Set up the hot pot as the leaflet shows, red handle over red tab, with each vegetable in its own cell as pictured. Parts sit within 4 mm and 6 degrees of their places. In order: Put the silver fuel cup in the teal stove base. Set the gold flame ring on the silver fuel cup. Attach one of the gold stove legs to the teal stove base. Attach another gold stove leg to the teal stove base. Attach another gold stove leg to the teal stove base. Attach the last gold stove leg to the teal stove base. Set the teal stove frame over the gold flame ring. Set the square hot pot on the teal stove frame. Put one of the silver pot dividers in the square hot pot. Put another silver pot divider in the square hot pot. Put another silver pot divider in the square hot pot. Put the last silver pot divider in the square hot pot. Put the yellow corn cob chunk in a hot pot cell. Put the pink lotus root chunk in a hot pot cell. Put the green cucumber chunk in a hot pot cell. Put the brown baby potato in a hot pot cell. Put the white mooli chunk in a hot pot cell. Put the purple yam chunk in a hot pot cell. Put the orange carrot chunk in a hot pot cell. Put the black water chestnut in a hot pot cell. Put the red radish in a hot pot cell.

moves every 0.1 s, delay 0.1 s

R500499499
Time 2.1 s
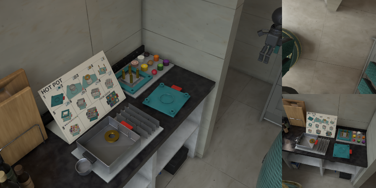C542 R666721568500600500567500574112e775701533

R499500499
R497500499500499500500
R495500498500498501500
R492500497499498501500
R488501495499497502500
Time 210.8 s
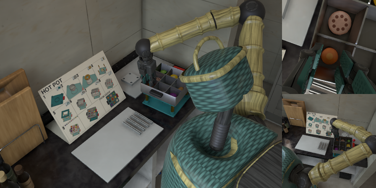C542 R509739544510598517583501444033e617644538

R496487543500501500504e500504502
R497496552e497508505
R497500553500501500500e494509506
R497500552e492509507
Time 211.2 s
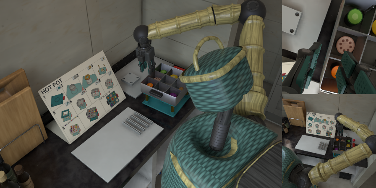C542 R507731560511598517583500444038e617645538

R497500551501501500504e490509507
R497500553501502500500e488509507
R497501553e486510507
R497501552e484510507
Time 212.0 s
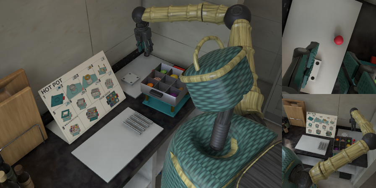C542 R505732606512598515580499440046e604654545

R499510551501501500505e475518509
R499515551e473521508
R499519550e471524508
R500525546502501500500e471527508
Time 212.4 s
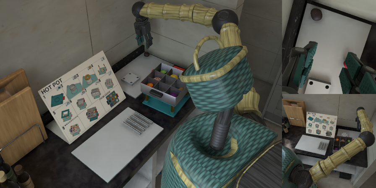C542 R505736629513598515579499439051e592662549

R501529543e472530508
R502535537
R503538529
R504536520
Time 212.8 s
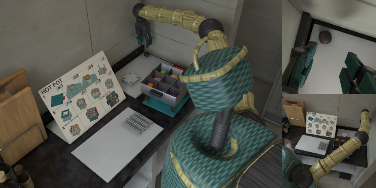C542 R505749648513598515579499438051e579675552

R504530513501501500503
R503522507
R501514503
R500507500
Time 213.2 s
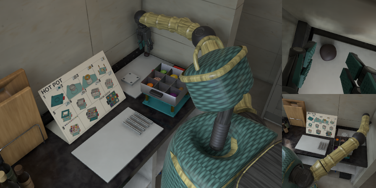C542 R507762655513598515578499438054e574684553

hold
hold
hold
R500506501e503507501
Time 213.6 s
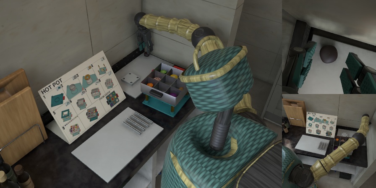C542 R507764655513598516578499438054e574685554

R501513501501499500500e503509502
R502519502
R502518502
R501513502
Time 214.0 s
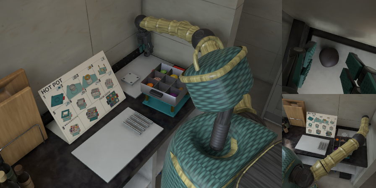C542 R508769656513598517579500439054e574688554

R501509501
hold
R500501499
hold
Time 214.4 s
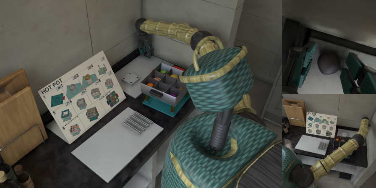C542 R508774657513598517579500438054e574691554

R500499499500500500460
R500499499500500500460
R500499500500500500460
R499500500500500500462
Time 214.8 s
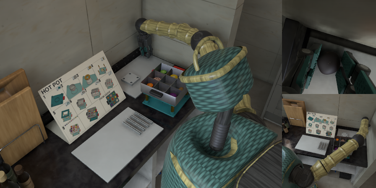C542 R508774656513598517579500439036e574691554

R499500499
hold
hold
hold
R499490498
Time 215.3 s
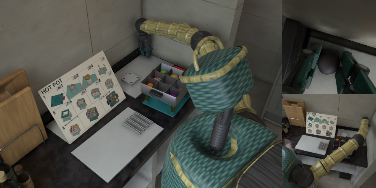C542 R508774656513598517579500439036e574691554

R497479495
R496465490500499500500e510480498
R496456486500498500500e515475497
R498454480500495500500
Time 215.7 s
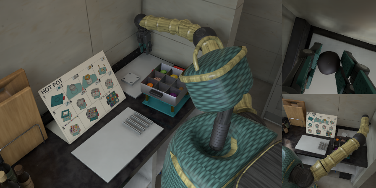C542 R507763653513598517580500439036e576685554

R499456473500492500500
R501459466499490500500
R503464462499487500500e536471493
R504470458499485500500e540476493
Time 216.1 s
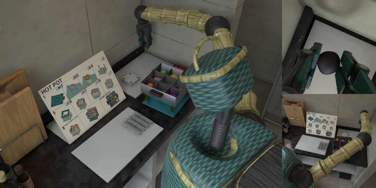C542 R507745641510598519587501451036e588670551

R506475455499484500500e540480493
R507480453499483499500e539484492
R507484452499482499500e538489492
R508488453499482499500
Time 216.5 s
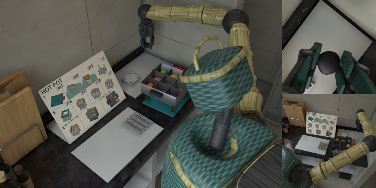C542 R509734621505597522597501474036e606660548

R509492455498482500500
R509495455498482500500e533499493
R509496454499482499500e532502494
R509498455499482499500
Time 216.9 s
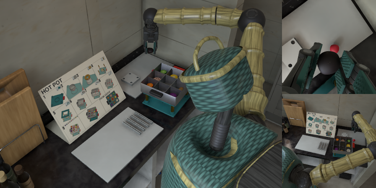C542 R513731601499598522600501501036e622658544

R509499456499482500500
R509499456499482500500e527506494
R509500455499482500500e526508494
R509501455499481499500e524508494
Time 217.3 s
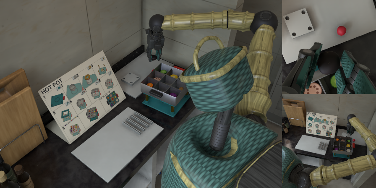C542 R517730582493597521596500529036e635659541

R509500455499481499500e523507494
R509500455499482500500e522507494
R509500456499482500500e520509495
R509500456499482499500
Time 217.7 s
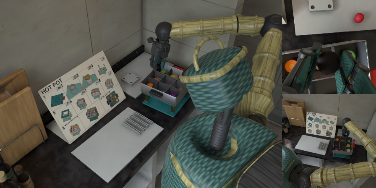C542 R521730562488597519584500554036e645662538

R509501456499482499500
R509501457499482500500
R508502460499483500500
R506507467499486500500e508510499
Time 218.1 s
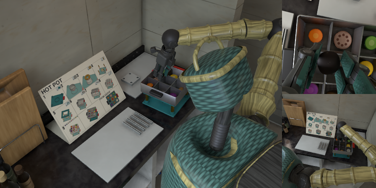C542 R525730543484597515567500575036e653665535

R503511475499489500500
R500513486499494500500
R499512495
R499507499500499500500
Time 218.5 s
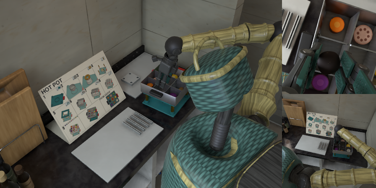C542 R526735534482598512556500583036e655668536

hold
hold
hold
R498506500500501499500
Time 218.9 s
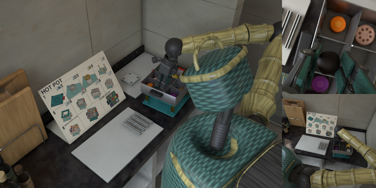C542 R526736534482598512556500583036e656668536

R498512500
R499514500501500499500
R500511499
R500505499500500500500
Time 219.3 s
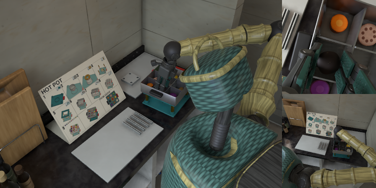C542 R525741534483598513556499583036e654668536

hold
hold
R500500500500500500510
R500500500500500500504
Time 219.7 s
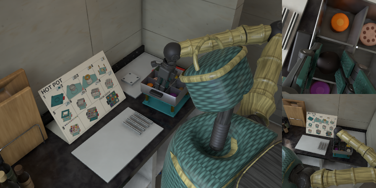C542 R525742534483598513556499583036e654669537

hold
hold
R499500499
hold
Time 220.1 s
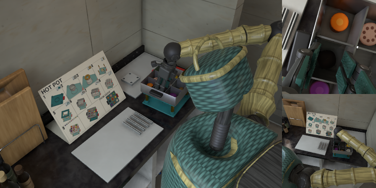C542 R525742534483598513556499583040e654669537

hold
hold
hold
R501490498
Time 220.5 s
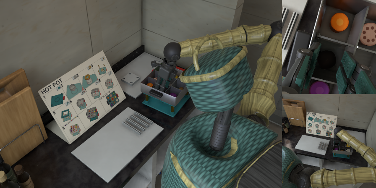C542 R525742534483598513556499583040e654669537

R502481499
R502476510500501499500
R501476524499501498503e500496498
R498484538498501497500e495499502
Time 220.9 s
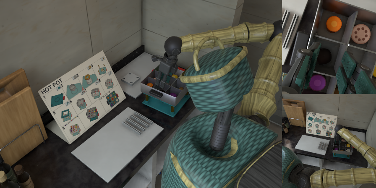C542 R526733537484598513557499582040e655667535

R496494546497501496500e488499506
R494498550497501496500
R494499550498502497500
R494499550499502497500
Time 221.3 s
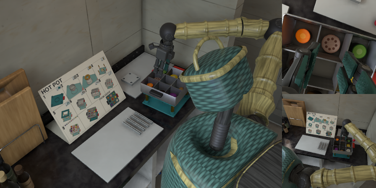C542 R525731558489599508558500581043e651666537

R494500550499501497503e479497508
R494503550498501497500e476500510
R494506550498502497500e475499510
R494511548499502497500e473500510
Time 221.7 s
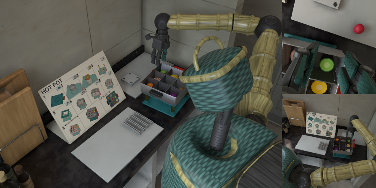C542 R522731580494600504560500580046e642665541

R495518546499501497503e473505511
R495527542499501497500
R496534536499501498500
R497538527500501499500
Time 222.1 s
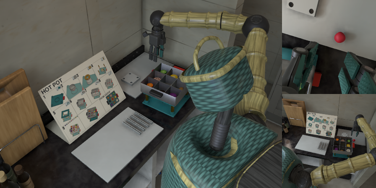C542 R520741600499600500561500579049e629666546

R497540518501501499500e485516509
R498537510
R499531505
R500521501500500500500
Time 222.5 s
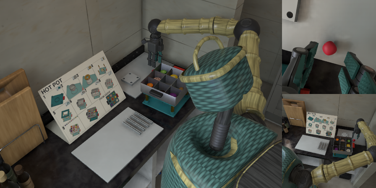C542 R520758607500600500562500578049e622672549

R500513499
R500507499
hold
hold
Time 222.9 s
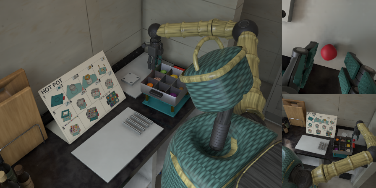C542 R520763608500600499562500579049e621674550

hold
R499506500
R498513499
R499517499e499510503
R500517499
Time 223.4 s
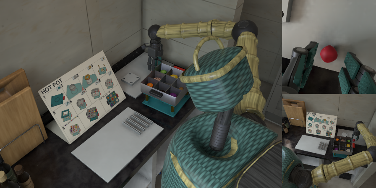C542 R519766607500600500562500579049e620675551

R501514500
R499509499
R499504499
hold
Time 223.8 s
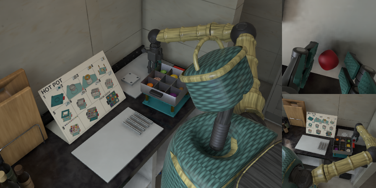C542 R519772607500600500562500579049e620678552

R500499500501500500460
R500499499501500500460
R500499499500500500460
R500500499500500500490
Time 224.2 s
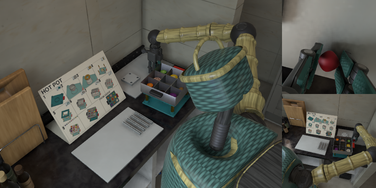C542 R519772607500600500562499579032e620678552

R499500499500500500490
R499499499500500500490
hold
hold
R500500500
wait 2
R500490499
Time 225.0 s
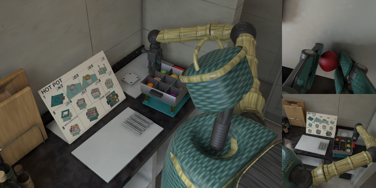C542 R519772607500600500562500579032e620678552

R500478499
R500464497e508489495
R501455495e509486494
R502450491e510482492
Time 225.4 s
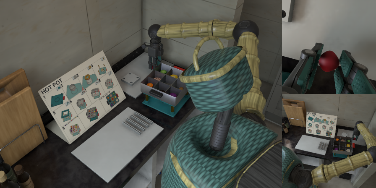C542 R520761607500600501562500578032e622675550

R503449486e512481491
R505452479500499499500e515484491
R507457472
R509466464499499500500
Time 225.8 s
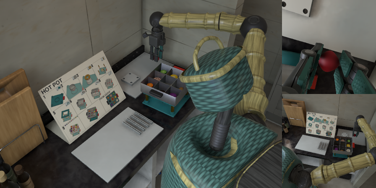C542 R521740599500600501561499579032e628667546

R511474457499498500500
R513483452499498499500e526497490
R512491449499498499500e525501491
R512498449499498499500e524502491
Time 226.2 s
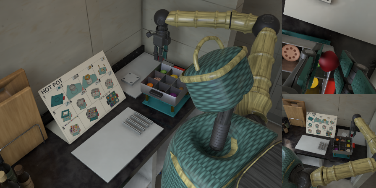C542 R527730577500600501559499581032e641663540

R513500449e523505492
R513501450500498500500
R512504453
R509509462499499499500
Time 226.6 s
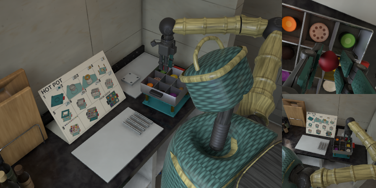C542 R532730559500600502557498582032e649665537

R506514473
R503515485
R501512495
R500507499
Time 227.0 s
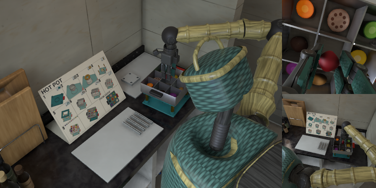C542 R534735549501600501557498582032e653666536

hold
hold
hold
R500503502499499501500
R500507503498498501500e503509502
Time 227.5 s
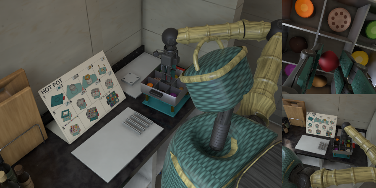C542 R534737549501600501557499582032e653667536

R500511502
R500513500
R499513499
R499512499
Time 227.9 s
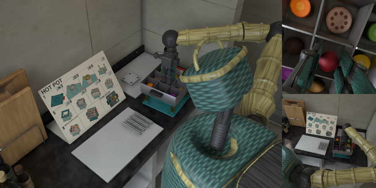C542 R535741550500600499555501583032e653670537

R500511499
R500508499
R500504500
hold
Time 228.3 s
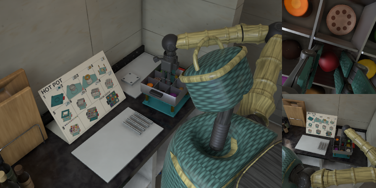C542 R534746550500600499555501583032e653671538

hold
hold
R499499499500500500510
R499499499500500500503
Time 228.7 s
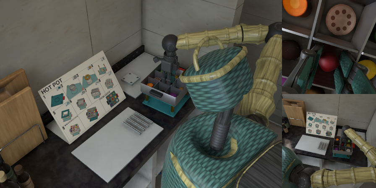C542 R534746550500600499555501583034e653671538

hold
hold
hold
hold
